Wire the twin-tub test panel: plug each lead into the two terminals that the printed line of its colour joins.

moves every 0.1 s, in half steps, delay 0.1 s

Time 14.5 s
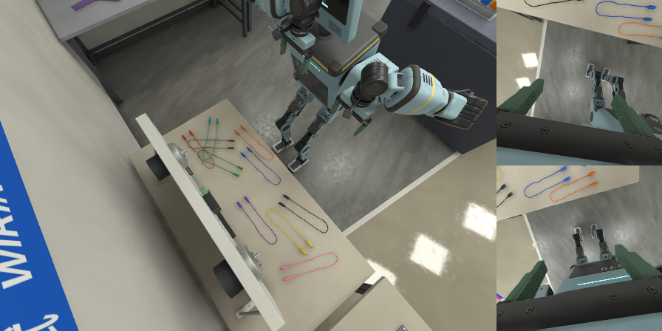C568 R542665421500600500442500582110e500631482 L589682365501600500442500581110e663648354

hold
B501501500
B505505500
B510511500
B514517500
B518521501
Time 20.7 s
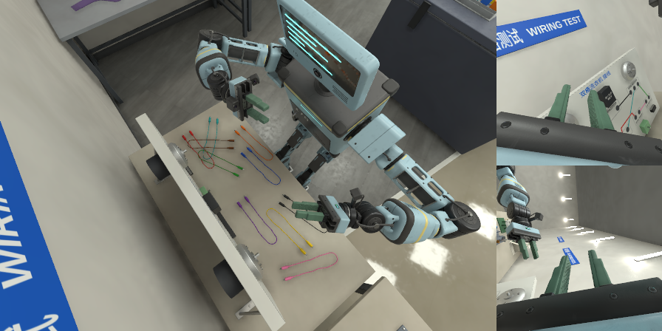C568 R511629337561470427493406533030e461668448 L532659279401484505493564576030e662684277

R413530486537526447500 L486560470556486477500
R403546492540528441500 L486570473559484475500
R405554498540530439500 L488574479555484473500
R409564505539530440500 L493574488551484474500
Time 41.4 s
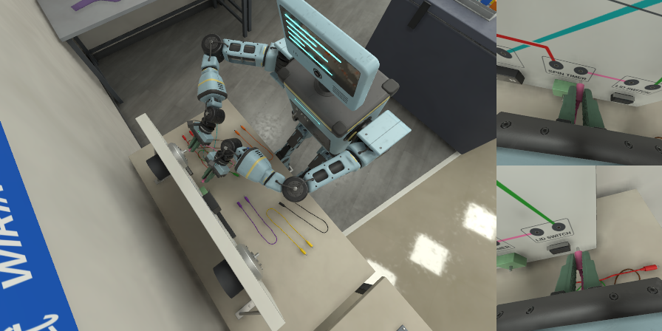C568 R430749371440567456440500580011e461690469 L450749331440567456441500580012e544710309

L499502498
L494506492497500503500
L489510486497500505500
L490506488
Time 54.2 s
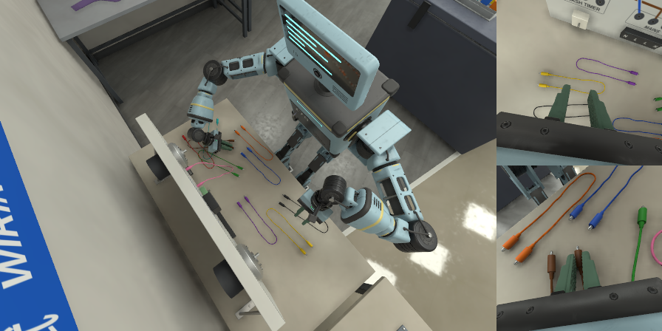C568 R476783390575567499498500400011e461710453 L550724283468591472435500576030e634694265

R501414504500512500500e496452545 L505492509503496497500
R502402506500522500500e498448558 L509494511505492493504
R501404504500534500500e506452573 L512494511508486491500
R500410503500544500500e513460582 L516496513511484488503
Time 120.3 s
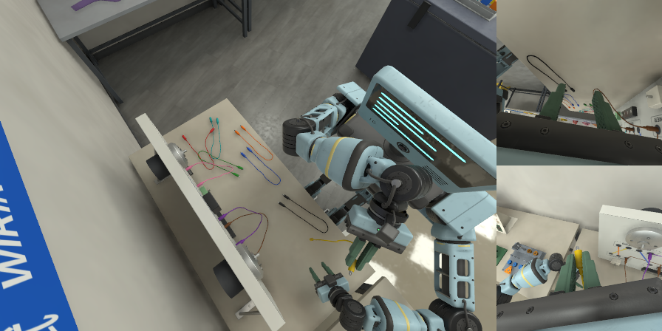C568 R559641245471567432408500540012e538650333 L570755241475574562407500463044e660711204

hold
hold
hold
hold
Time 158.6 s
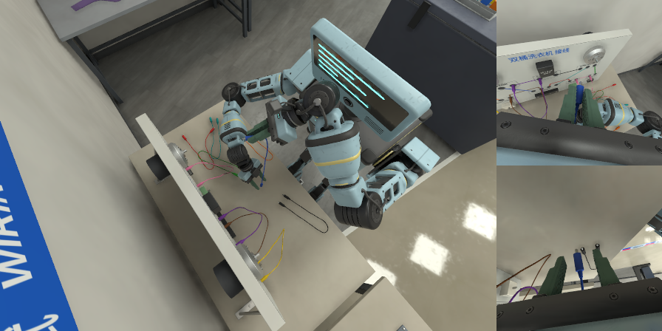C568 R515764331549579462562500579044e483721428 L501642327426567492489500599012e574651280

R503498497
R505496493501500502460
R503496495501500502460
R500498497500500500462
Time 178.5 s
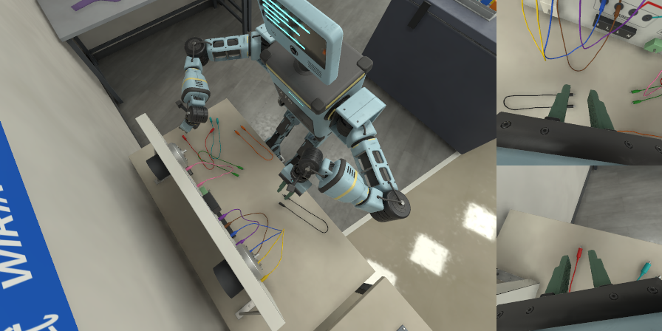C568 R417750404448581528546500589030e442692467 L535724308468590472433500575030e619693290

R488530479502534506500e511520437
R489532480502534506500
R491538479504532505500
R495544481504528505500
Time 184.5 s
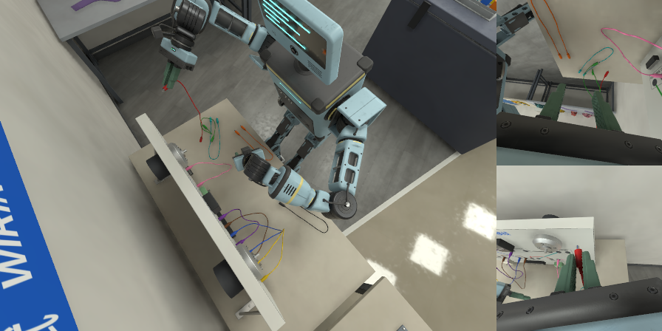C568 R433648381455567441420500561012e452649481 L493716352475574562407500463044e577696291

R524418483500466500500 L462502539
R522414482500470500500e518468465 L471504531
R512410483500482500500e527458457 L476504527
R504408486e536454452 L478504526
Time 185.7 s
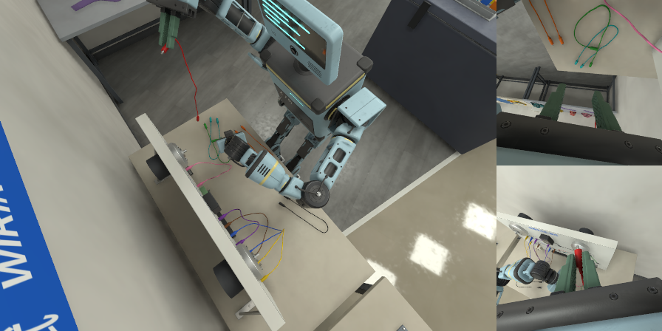C568 R448608377470567432408500540012e467630464 L477720371475574562407500463044e556696301

R537500504 L493506514
R535500505e496504498 L495504509
R535500505e494508492
R537502504e498504494
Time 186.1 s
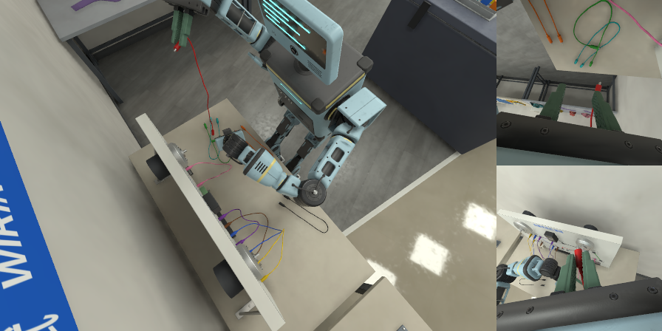C568 R456608378470567432408500540012e467629465 L475721374475574562407500463044e554697302

R537502504e503498500
R537500504e505494503
R528498503
R517500502
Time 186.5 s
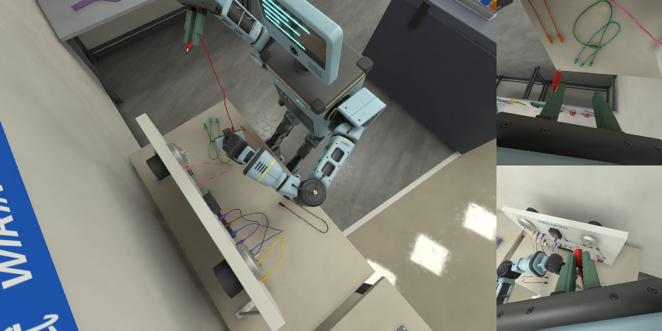C568 R463608378470567432408500540012e467629465 L475721374475574562407500463044e554697302

L500502500
R500500500
hold
hold
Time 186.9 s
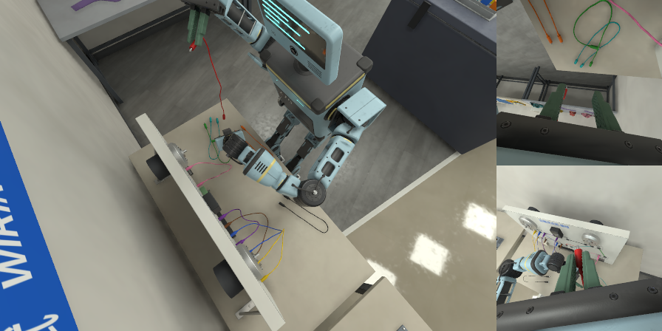C568 R465608378471567432408500540012e467629465 L475721374475574562407500463044e554697302

hold
R500500500
hold
hold
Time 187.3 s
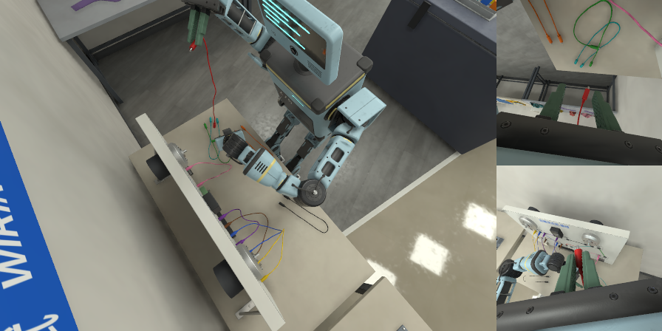C568 R465608378471567432408500540012e467629465 L475721374475574562407500463044e554697302

hold
hold
hold
hold
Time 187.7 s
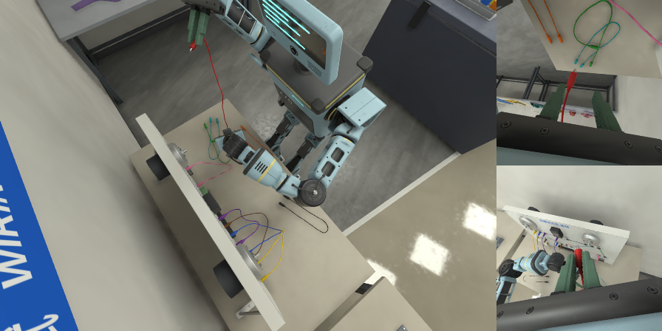C568 R465608378471567432408500540012e467629465 L475721374475574562407500463044e554697302

hold
hold
hold
hold
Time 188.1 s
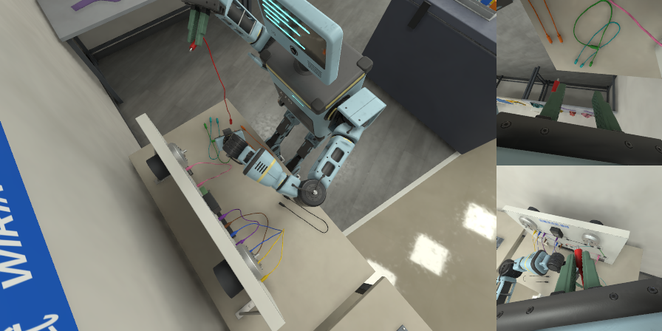C568 R465608378471567432408500540012e467629465 L475721374475574562407500463044e554697302

hold
hold
hold
hold
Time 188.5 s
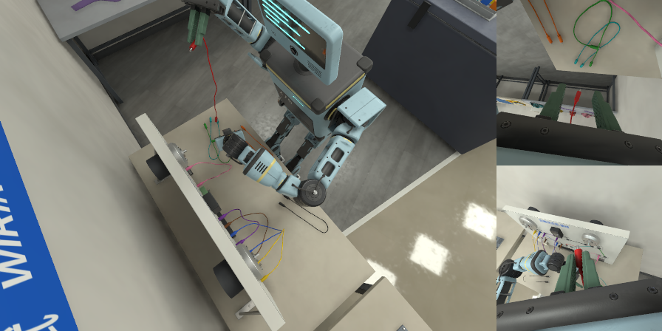C568 R465608378471567432408500540012e467629465 L475721374475574562407500463044e554697302

hold
hold
hold
hold
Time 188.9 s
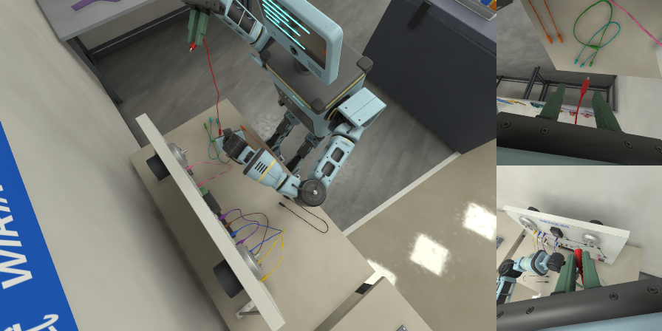C568 R465608378471567432408500540012e467629465 L475721374475574562407500463044e554697302

hold
hold
hold
hold
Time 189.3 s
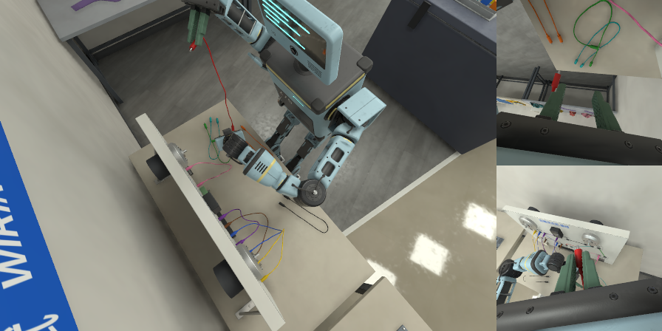C568 R465608378471567432408500540012e467629465 L475721374475574562407500463044e554697302

hold
hold
hold
hold
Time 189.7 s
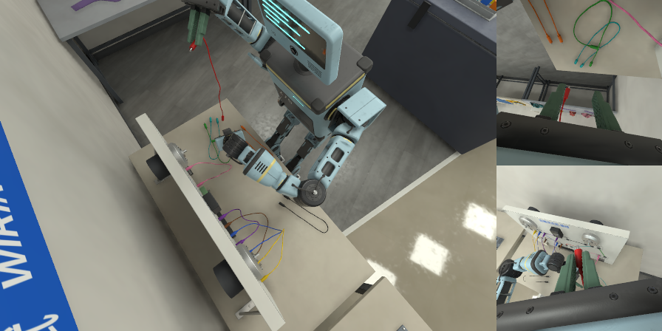C568 R465608378471567432408500540012e467629465 L475721374475574562407500463044e554697302

hold
hold
hold
hold
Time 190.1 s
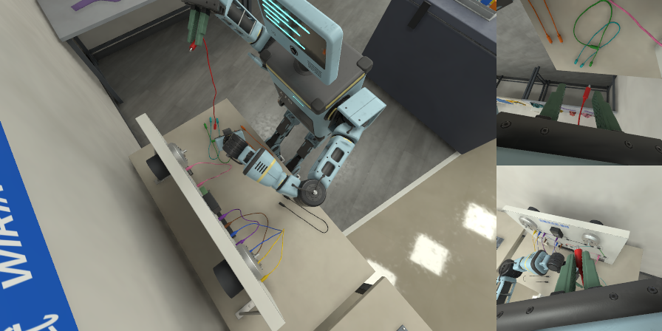C568 R465608378471567432408500540012e467629465 L475721374475574562407500463044e554697302

hold
hold
hold
hold
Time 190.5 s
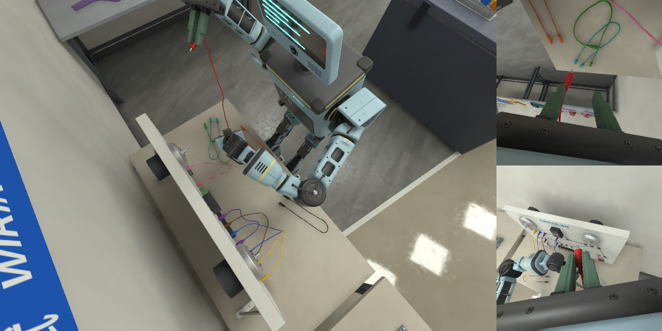C568 R465608378471567432408500540012e467629465 L475721374475574562407500463044e554697302

hold
hold
hold
hold
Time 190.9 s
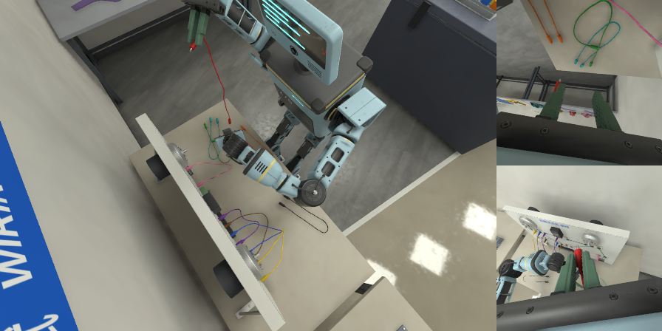C568 R465608378471567432408500540012e467629465 L475721374475574562407500463044e554697302

hold
hold
hold
hold
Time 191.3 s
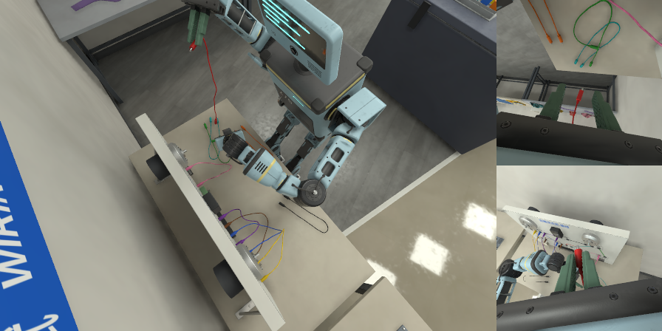C568 R465608378471567432408500540012e467629465 L475721374475574562407500463044e554697302

hold
hold
hold
hold
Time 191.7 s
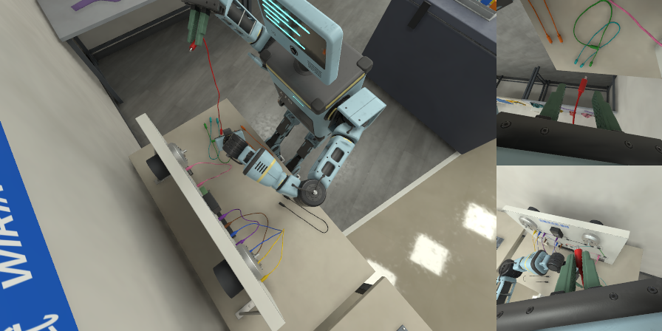C568 R465608378471567432408500540012e467629465 L475721374475574562407500463044e554697302

hold
hold
hold
hold
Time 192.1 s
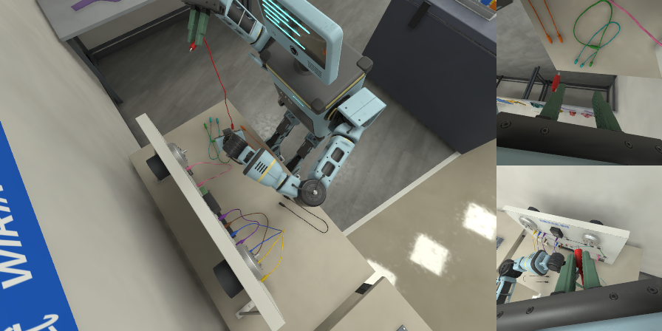C568 R465608378471567432408500540012e467629465 L475721374475574562407500463044e554697302

hold
hold
hold
hold
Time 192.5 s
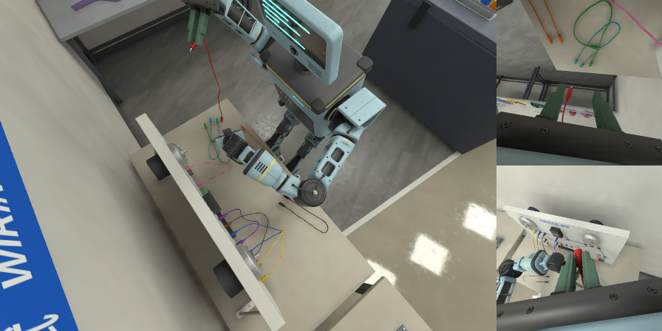C568 R465608378471567432408500540012e467629465 L475721374475574562407500463044e554697302

hold
hold
hold
hold
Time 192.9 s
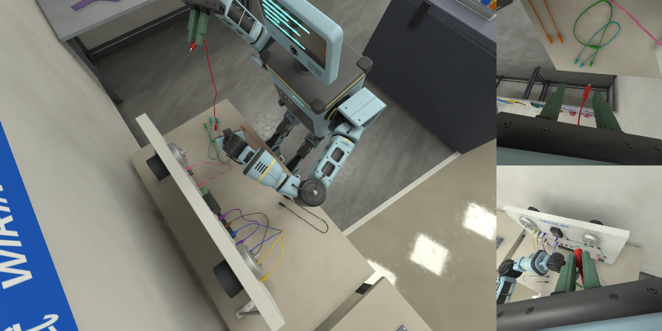C568 R465608378471567432408500540012e467629465 L475721374475574562407500463044e554697302

hold
hold
hold
hold
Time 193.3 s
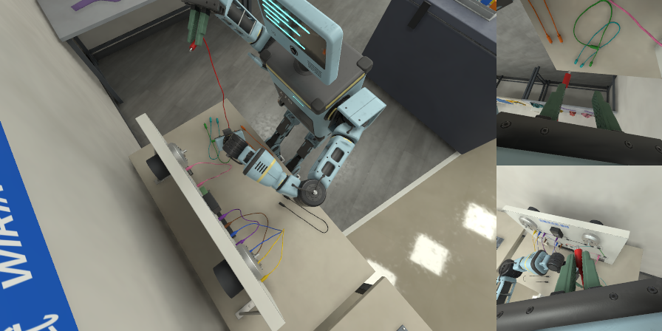C568 R465608378471567432408500540012e467629465 L475721374475574562407500463044e554697302

hold
hold
hold
hold
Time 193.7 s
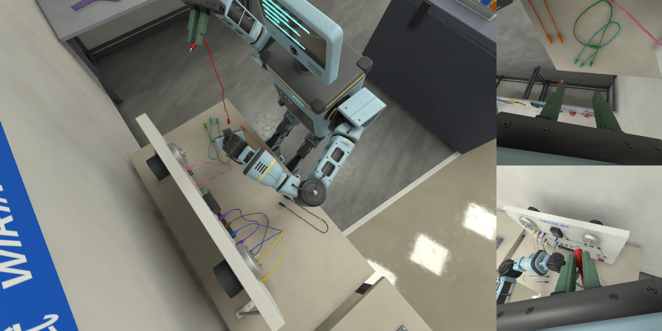C568 R465608378471567432408500540012e467629465 L475721374475574562407500463044e554697302

hold
hold
hold
hold
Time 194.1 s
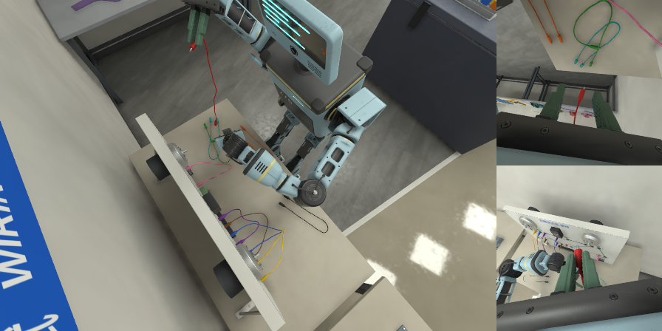C568 R465608378471567432408500540012e467629465 L475721374475574562407500463044e554697302

hold
hold
hold
hold
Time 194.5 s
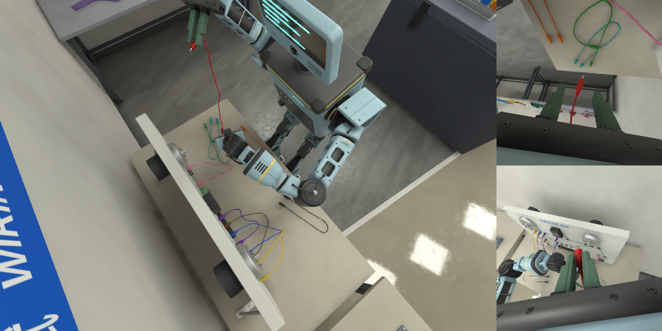C568 R465608378471567432408500540012e467629465 L475721374475574562407500463044e554697302

hold
hold
hold
hold
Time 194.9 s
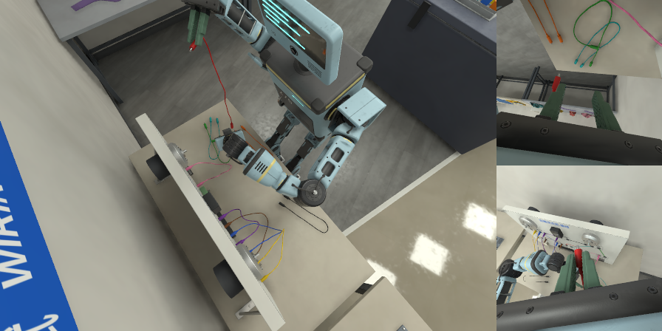C568 R465608378471567432408500540012e467629465 L475721374475574562407500463044e554697302

hold
hold
hold
hold
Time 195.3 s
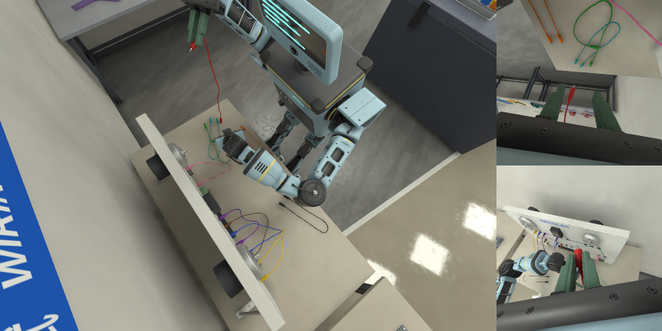C568 R465608378471567432408500540012e467629465 L475721374475574562407500463044e554697302

hold
hold
hold
hold
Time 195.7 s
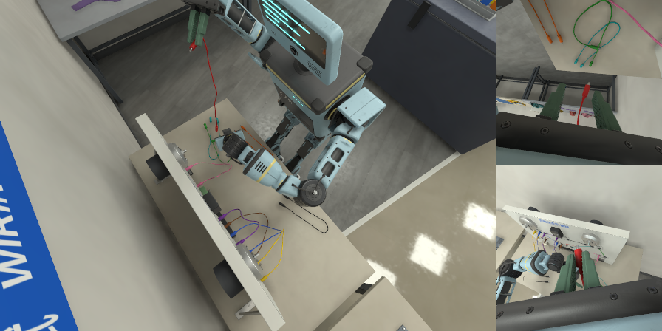C568 R465608378471567432408500540012e467629465 L475721374475574562407500463044e554697302

hold
hold
hold
hold
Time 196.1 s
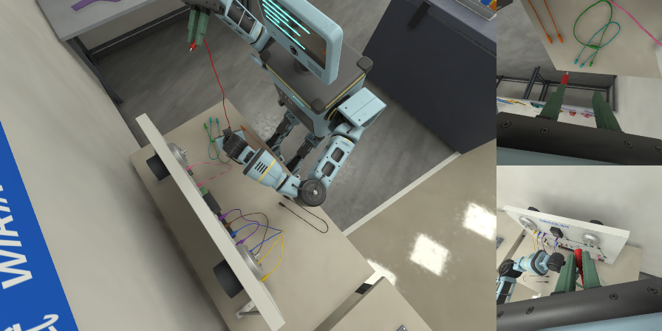C568 R465608378471567432408500540012e467629465 L475721374475574562407500463044e554697302

hold
hold
hold
hold
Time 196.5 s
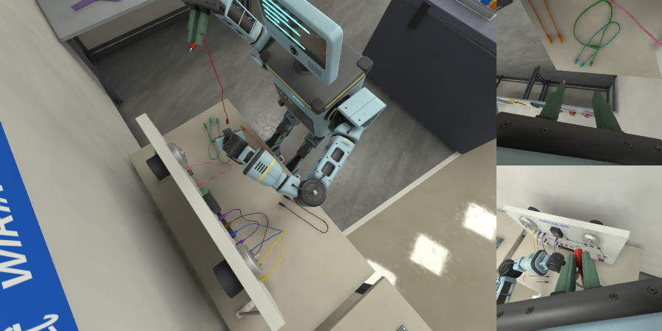C568 R465608378471567432408500540012e467629465 L475721374475574562407500463044e554697302

hold
hold
hold
hold
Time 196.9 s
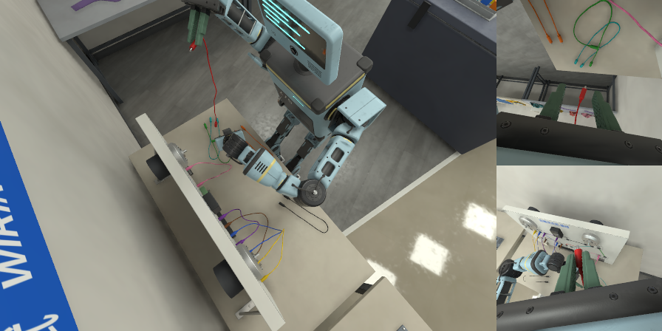C568 R465608378471567432408500540012e467629465 L475721374475574562407500463044e554697302

hold
hold
hold
hold
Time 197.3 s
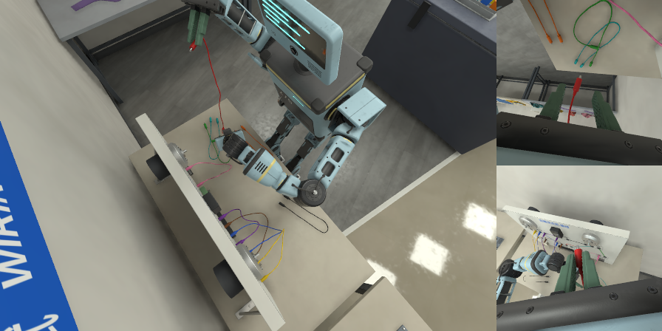C568 R465608378471567432408500540012e467629465 L475721374475574562407500463044e554697302

hold
hold
hold
hold
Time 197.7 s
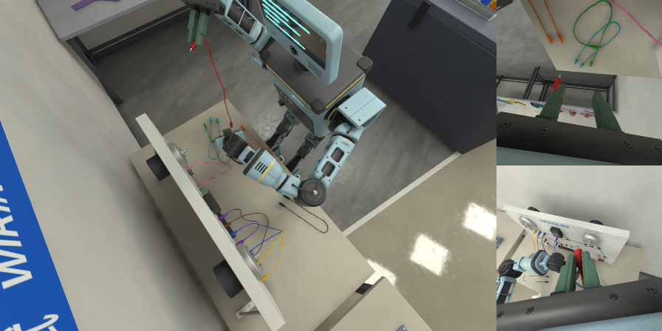C568 R465608378471567432408500540012e467629465 L475721374475574562407500463044e554697302

hold
hold
hold
hold
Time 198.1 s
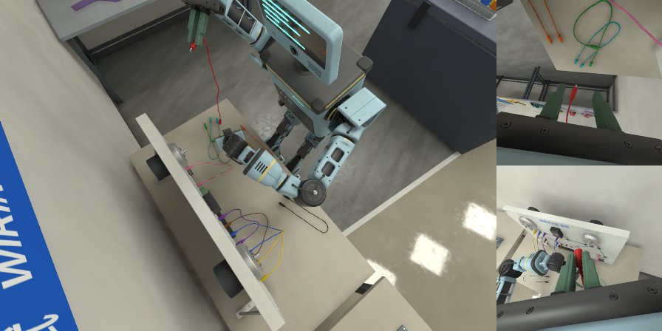C568 R465608378471567432408500540012e467629465 L475721374475574562407500463044e554697302

hold
hold
hold
hold
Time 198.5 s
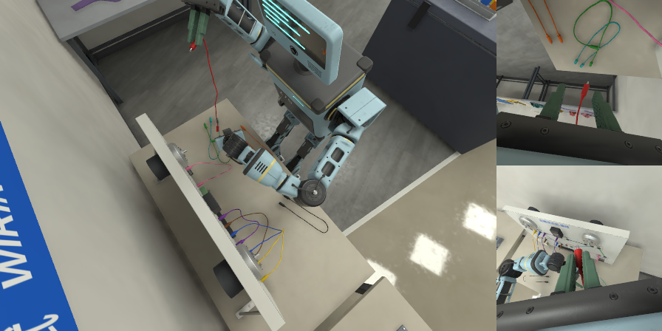C568 R465608378471567432408500540012e467629465 L475721374475574562407500463044e554697302

hold
hold
hold
hold
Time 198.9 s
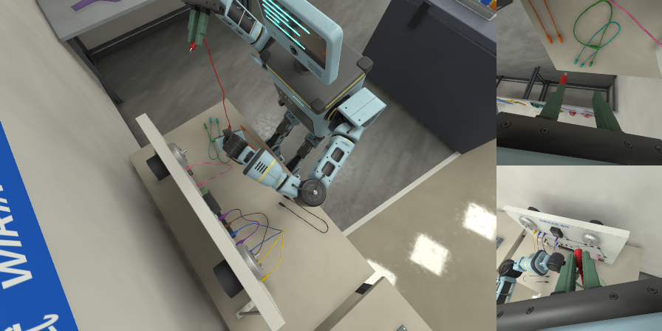C568 R465608378471567432408500540012e467629465 L475721374475574562407500463044e554697302

hold
hold
hold
hold
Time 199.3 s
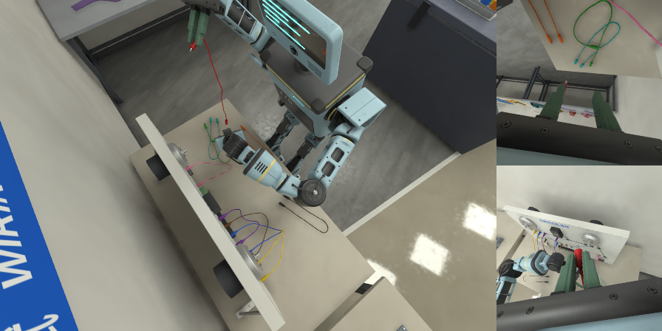C568 R465608378471567432408500540012e467629465 L475721374475574562407500463044e554697302

hold
hold
hold
hold
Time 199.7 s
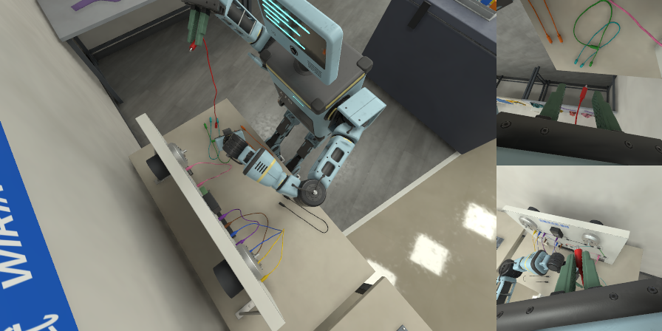C568 R465608378471567432408500540012e467629465 L475721374475574562407500463044e554697302

hold
hold
hold
hold
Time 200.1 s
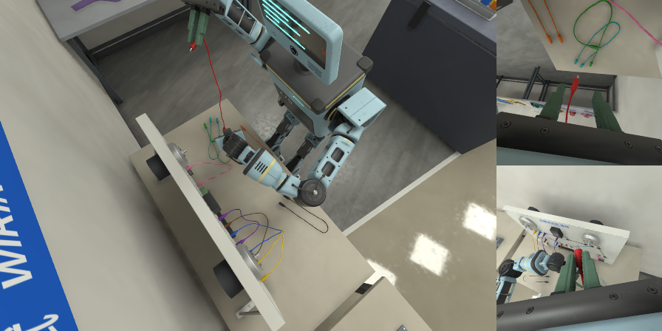C568 R465608378471567432408500540012e467629465 L475721374475574562407500463044e554697302

hold
hold
hold
hold
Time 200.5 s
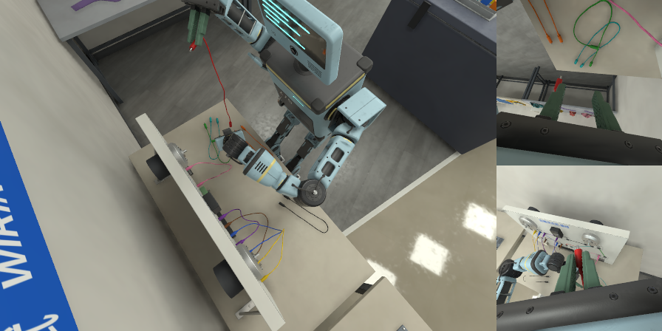C568 R465608378471567432408500540012e467629465 L475721374475574562407500463044e554697302

hold
hold
hold
hold
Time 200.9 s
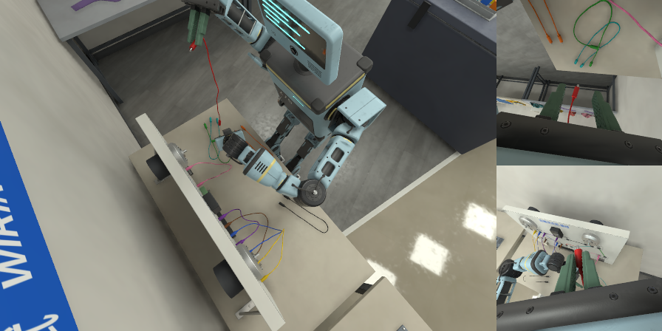C568 R465608378471567432408500540012e467629465 L475721374475574562407500463044e554697302

hold
hold
hold
hold
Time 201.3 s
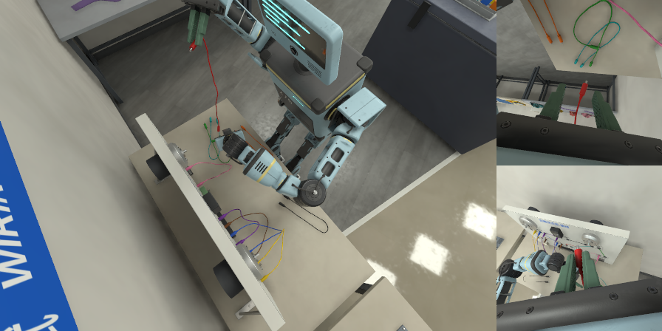C568 R465608378471567432408500540012e467629465 L475721374475574562407500463044e554697302

hold
hold
hold
hold
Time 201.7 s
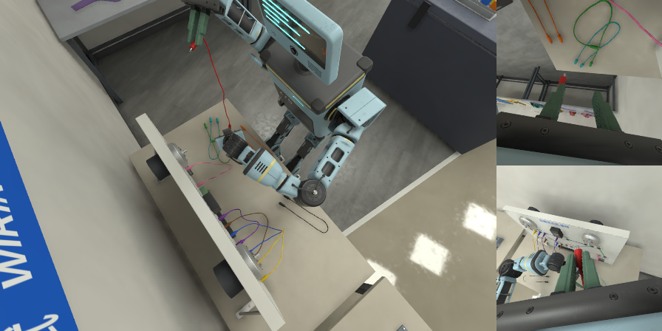C568 R465608378471567432408500540012e467629465 L475721374475574562407500463044e554697302

hold
hold
hold
hold
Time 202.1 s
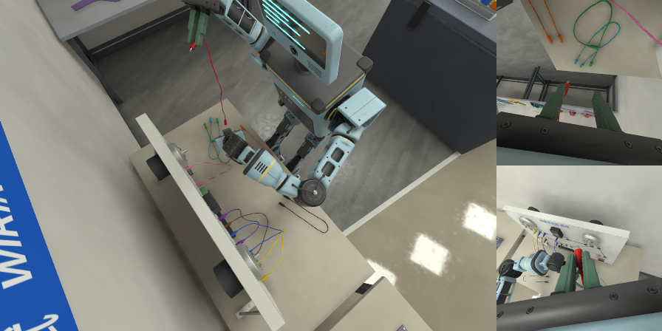C568 R465608378471567432408500540012e467629465 L475721374475574562407500463044e554697302

hold
hold
hold
hold
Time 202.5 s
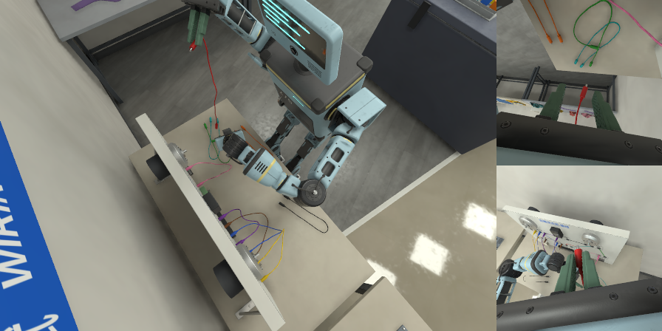C568 R465608378471567432408500540012e467629465 L475721374475574562407500463044e554697302

hold
hold
hold
hold
